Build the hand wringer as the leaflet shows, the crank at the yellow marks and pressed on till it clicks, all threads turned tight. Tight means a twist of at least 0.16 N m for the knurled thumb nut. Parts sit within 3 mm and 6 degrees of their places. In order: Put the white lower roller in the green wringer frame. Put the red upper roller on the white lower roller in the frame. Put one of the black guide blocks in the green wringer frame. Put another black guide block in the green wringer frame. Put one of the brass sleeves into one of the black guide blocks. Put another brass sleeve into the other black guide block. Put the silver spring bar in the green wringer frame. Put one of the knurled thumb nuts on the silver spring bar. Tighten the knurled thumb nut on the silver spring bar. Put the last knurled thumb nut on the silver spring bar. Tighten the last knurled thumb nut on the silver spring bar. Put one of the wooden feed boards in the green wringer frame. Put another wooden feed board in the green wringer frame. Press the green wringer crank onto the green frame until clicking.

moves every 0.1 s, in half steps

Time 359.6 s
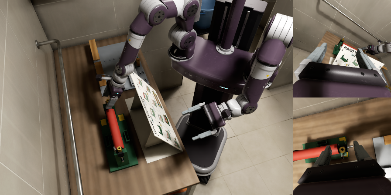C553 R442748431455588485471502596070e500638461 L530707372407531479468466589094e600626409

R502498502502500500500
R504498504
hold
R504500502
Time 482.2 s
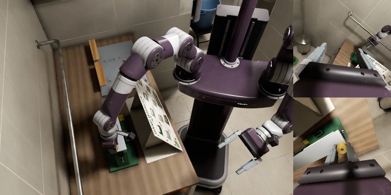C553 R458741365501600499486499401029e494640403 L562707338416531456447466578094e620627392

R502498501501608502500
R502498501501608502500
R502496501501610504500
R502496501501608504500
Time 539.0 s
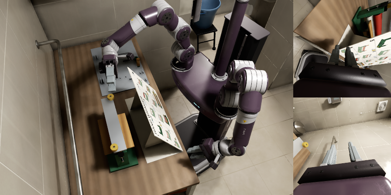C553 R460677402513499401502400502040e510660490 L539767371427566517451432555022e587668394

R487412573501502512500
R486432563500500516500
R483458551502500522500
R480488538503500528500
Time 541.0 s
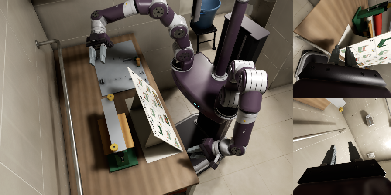C553 R441686438505525403596473498040e505661503 L539767371427566516451432555022e586668394

R488524537506492537500
R490522537508490537500
R490524539508490537500
R490526539508490537500
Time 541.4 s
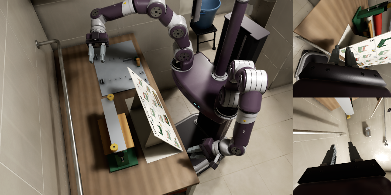C553 R438691445503530405600497503040e504662505 L539767371427566516451432555022e587668394

R490524539509490535500
R492524539509488535500
R492524539509486535500
R494524542510486537500
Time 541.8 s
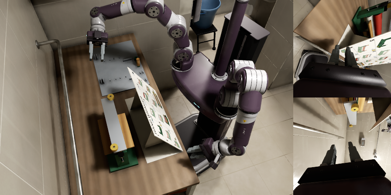C553 R436697454502537407596526513040e502663507 L539767371427566516451432555022e587668394

R494524542509486535500
R496522542509486535500
R496524542509486535500
R498524544509484535500
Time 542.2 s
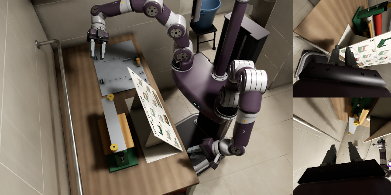C553 R434702463501542409584549524040e501664510 L539767371427566516451432555022e587668394

R500524544509482533500
R500522544509482533500
R500524544509482533500
R502524544509482533500
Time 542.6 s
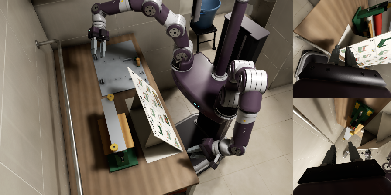C553 R434708472501547412565567537040e499666513 L539767371427566516451432555022e586668394

R502524544509482533500
R504522545509480533500
R505522547509478533500
R507522547509478531500
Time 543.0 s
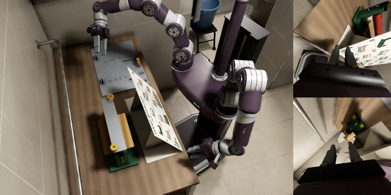C553 R434713482501552415541578548040e498667517 L539767371427566516451432555022e586668394

R507522547509478531500
R508522545507478531500
R510522545507478529500
R510522545507476529500
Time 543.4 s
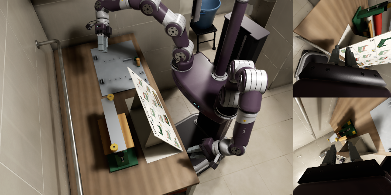C553 R435718492502557418514581556040e498668520 L539767371427566516451432555022e587668394

R511522547507476529500
R513522548507476529500
R515520548507474529500
R516520546507474529500
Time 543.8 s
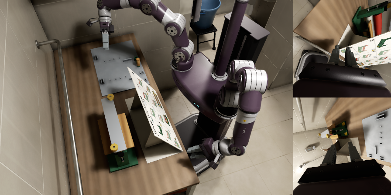C553 R438723502503561421485579560040e497670524 L539767371427566516451432555022e586668394

R516520546507474529500
R518520546505472529500
R520520546505472527500
R522520546506472525500
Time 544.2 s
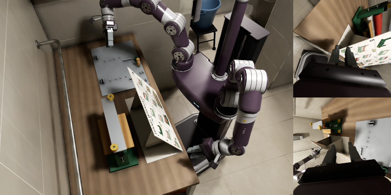C553 R441727511505564424458571557040e497672528 L539767371427566516451432555022e586668394

R522518546503472526500
R524518545503470526500
R526518545504470524500
R526518545504470524500
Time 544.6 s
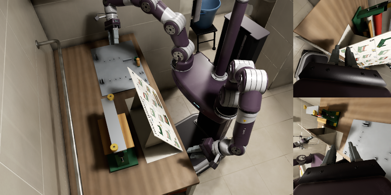C553 R445731521508567426434559546040e498674532 L539767371427566516451432555022e586668394

R526518545502470524500
R528516543502470524500
R530516543502470524500
R532516543502468524500
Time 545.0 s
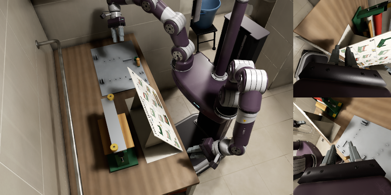C553 R451735531510569428416544530040e499675536 L539767371427566516451432555022e586668394

R532516541500468522500
R532516541500468522500
R530514537498470522500
R520508522499482514500
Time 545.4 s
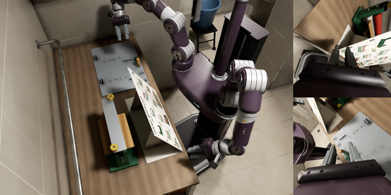C553 R457739539514570430405529511040e500677540 L539767371427566516451432555022e586668394

R509502509
hold
hold
R500498498
hold
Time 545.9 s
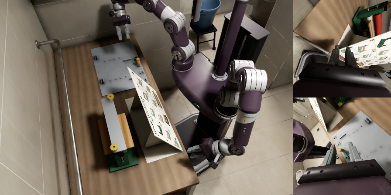C553 R457739540514570430405529510040e500677540 L539767371427566516451432555022e587668394

R500498496
hold
hold
hold
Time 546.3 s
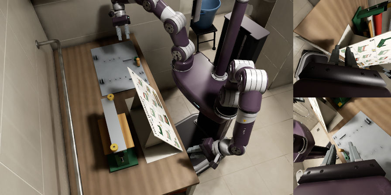C553 R457739539514570430405529510040e500677540 L539767371427566516451432555022e587668394

R515504516499486510500
R529512531496472518500
R538514538496468522500
R538514538496468522500
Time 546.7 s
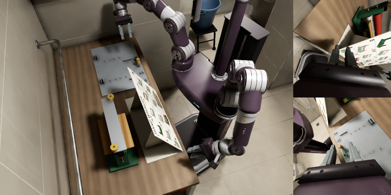C553 R462741544516570431402518495040e501679543 L539767371427566516451432555022e586668394

R535514534496470520500
R531522529496474518500
R526548523497478514500
R522576518497484510500
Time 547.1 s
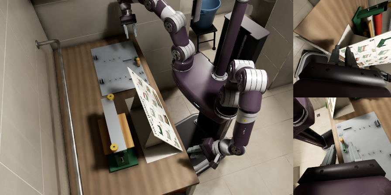C553 R468747551519571432403504476040e502681546 L539767371427566516451432555022e586668394

R515596512497490506500
R508602505500494504500
R504596496
R505584490
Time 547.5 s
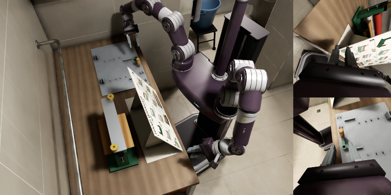C553 R470768552521570432404500471040e499691551 L539767371427566516451432555022e587668394

R505562486
R503542486
R503520490
hold
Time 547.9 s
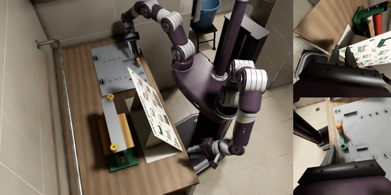C553 R470778550520570432404500472040e497695552 L539767371427566516451432555022e587668394

hold
hold
R501506492
R501514486
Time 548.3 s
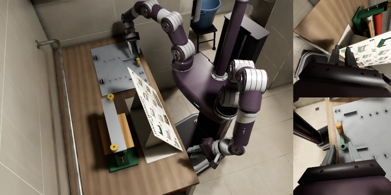C553 R470779549520571432404500472040e497695552 L539767371427566516451432555022e587668394

R504522482
R504528480
R504528482
R505522488
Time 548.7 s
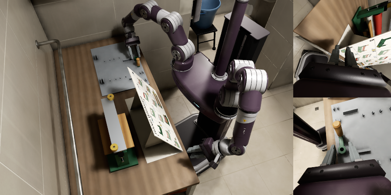C553 R471784546520571432404500472040e496697551 L539767371427566516451432555022e587668394

R505512492
hold
hold
hold
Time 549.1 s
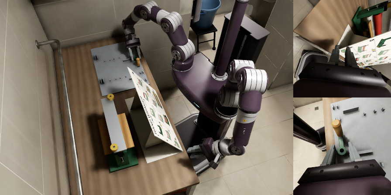C553 R471786545520571432404500472040e496698551 L539767371427566516451432555022e587668394

R500498500500502500474
hold
hold
hold
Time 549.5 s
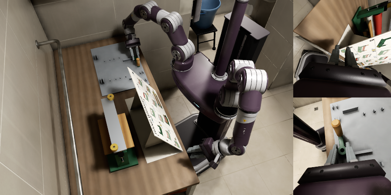C553 R471786545520570432404501473025e496698551 L539767371427566516451432555022e587668394

R502494500
R502486500
R502484498
R500490498
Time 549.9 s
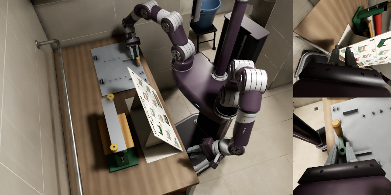C553 R471784545520571432404500473025e496697550 L539767371427566516451432555022e587668394

hold
hold
hold
R502494500 L502496498
R502482500e504490496 L502484498e500484500
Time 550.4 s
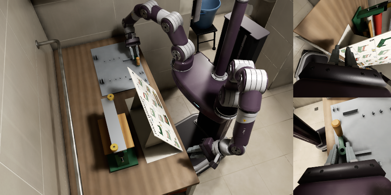C553 R471784545520571432404501473025e496696550 L539766371427566516451432555022e587668394

R502466498e504474496 L502468500e500470502
R502452498e504460496 L502454500e501458508
R502452498e502458498 L502454500e501460506
R500458500e500462500 L500460498e500462502
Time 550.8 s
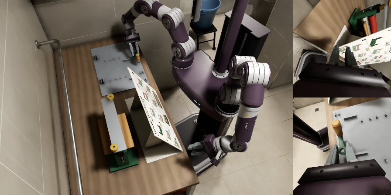C553 R471776545520571432404500473025e497689550 L539758371427566516451432555022e587661395

R500464500e498466502 L500466498e498466496
R500464498e500466502 L500466498e500466496
R502464498e500464500 L502466500e500464498
R502460498e500462500 L502462500e500464500
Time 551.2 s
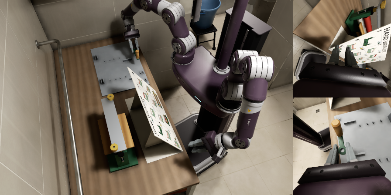C553 R471768545520571432404501473025e497682550 L539751371427566516451432555022e587653395

R502460500e500462500 L502462498e500462500
R502464500e500466502 L502466498e500466496
R502478500e498478504 L502480498e499476490
hold
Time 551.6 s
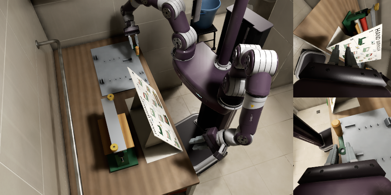C553 R471762545520571432404501473025e497675550 L539744371427566516451432555022e587646394

R500498498 L500500500
hold
hold
L502498498
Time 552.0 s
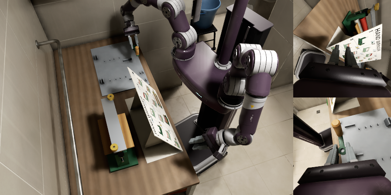C553 R471762545520571432404501473025e497675550 L539744371427566516451432555022e586646394

R499498494500504496500
R495498485503508492500
R493500473503516486500
R487502465506524480500
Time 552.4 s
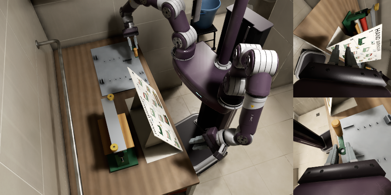C553 R470762541520571432402509481025e496674549 L539744371427566516451432555022e587646394

R486502460507528475500
R484502458507528475500
R484502456507528475500
R486502456507528475500
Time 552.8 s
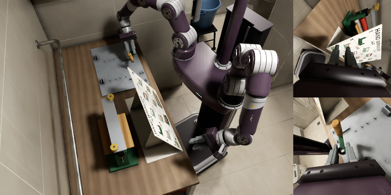C553 R466763532520571432404529502025e494673544 L539744371427566516451432555022e587646394

R484502458509528475500
R484502458506528477500
R484502458506528477500
R486502460507528475500
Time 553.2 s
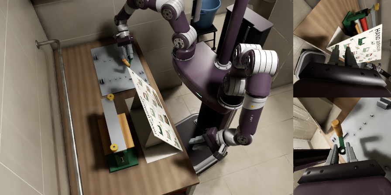C553 R463764524520571432412544520025e491673540 L539744371427566516451432555022e587646394

R486502458507528475500
R486502458507528475500
R484500458506528477500
R484502458506528477500
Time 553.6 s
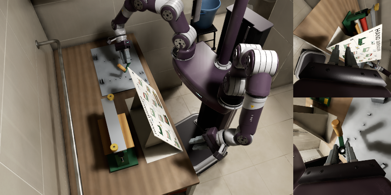C553 R460765514520571432431559541025e488672535 L539744371427566516451432555022e587646394

R486502458507528475500
R486502460509528475500
R484502458508528477500
R484502458506528477500
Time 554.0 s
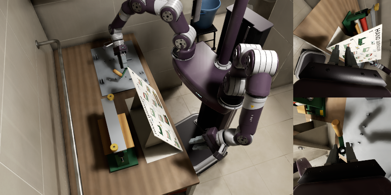C553 R456766506520571433454567557025e486672530 L539744371427566516451432555022e587646394

R486502458507528475500
R486502460507528475500
R484502460506530477500
R484502458506530477500
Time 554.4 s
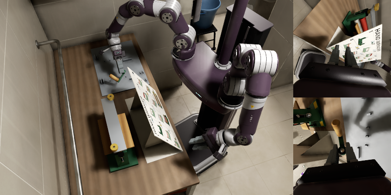C553 R453767497520571432481571568025e483673526 L539744371427566516451432555022e587646394

R486502458507528475500
R486502458507528475500
R484502460506528477500
R486502458506528477500
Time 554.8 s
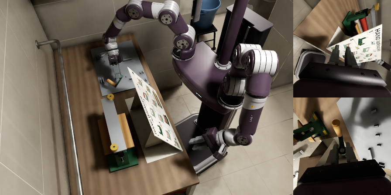C553 R449769488520571432508568573025e480674521 L539744371427566516451432555022e587646394

R486502458507528475500
R486502460507528475500
R484502460506528477500
R484502458506530477500
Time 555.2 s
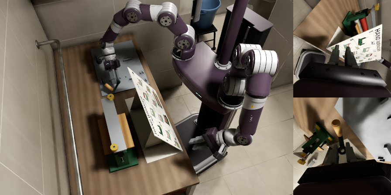C553 R447770480521571432532560573025e477675516 L539744371427566516451432555022e587646394

R484500458507530475500
R486502458507528475500
R486502460507528475500
R486502460506528477500
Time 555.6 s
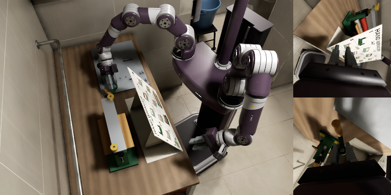C553 R443771470521570432561545565025e475677510 L539744371427566516451432555022e587646394

R486502460508528477500
R486502458509528475500
R486502458507528475500
R486502458506528477500
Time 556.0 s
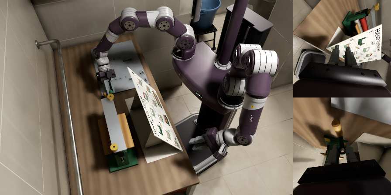C553 R440772461521571433580528554025e473679505 L539744371427566516451432555022e587646394

R484502460506528477500
R484502460507528475500
R486502462506528477500
R489502465506526479500
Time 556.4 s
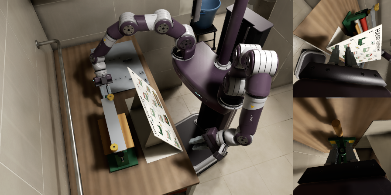C553 R436773453521571432592509537025e471681500 L539744371427566516451432555022e587646394

R493500471504520484500
R498500478503514488500
R508502483501508492500
R513502487
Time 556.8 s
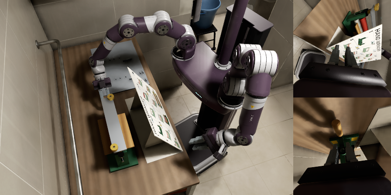C553 R436774448521570432596500529025e470682497 L539744371427566516451432555022e587646394

R511500493500502500500
hold
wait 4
R504498502
hold
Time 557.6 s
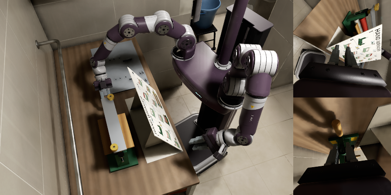C553 R437774448520571432596500529025e471682496 L539744371427566516451432555022e587646394

hold
hold
R504496496500498498500
R507496493499498494500
R507496491499498494500
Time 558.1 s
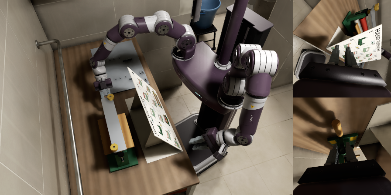C553 R438774447522570432596498529025e471682495 L539744371427566516451432555022e587646394

R507494493499498494500
R507494495
hold
hold
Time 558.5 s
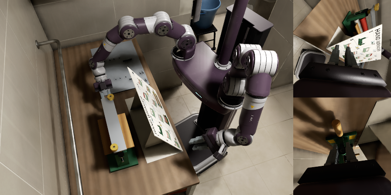C553 R439773446525569432595496530025e470683495 L539744371427566516451432555022e587646394

hold
R500498500498500500500
R502498500496502500500
R502498498
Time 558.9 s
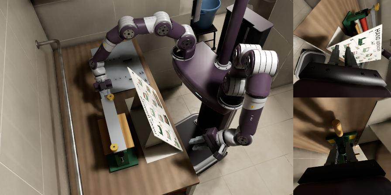C553 R439773445524568431595496530025e470683495 L539744371427566516451432555022e587646394

R505498494
R505498492
R505498492
hold
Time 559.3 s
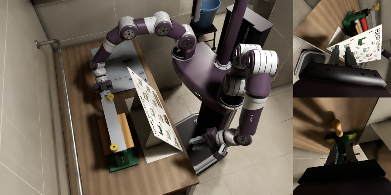C553 R439773444524568431595496530025e470683494 L539744371427566516451432555022e587646394

hold
hold
R502498496
R503498488
R506498484
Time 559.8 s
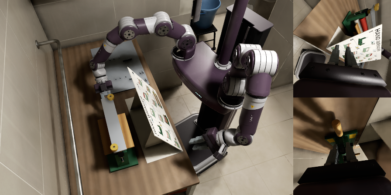C553 R440773443524568431595496530025e470683493 L539744371427566516451432555022e587646394

R506498484
R506498482
R506498482
R504498484
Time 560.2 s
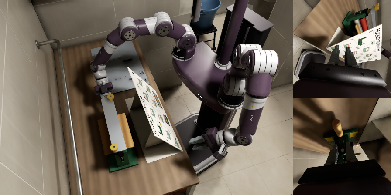C553 R441773440524568431596496529025e471683492 L539744371427566516451432555022e586646394

R506498482
R506498478
R508498477
hold
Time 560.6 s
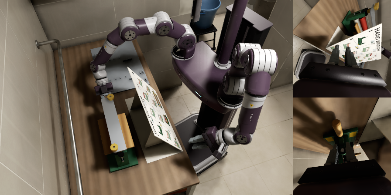C553 R441773440524568431596496529025e471683491 L539744372427566516451432555022e586646394

R506498477
hold
hold
R503498490
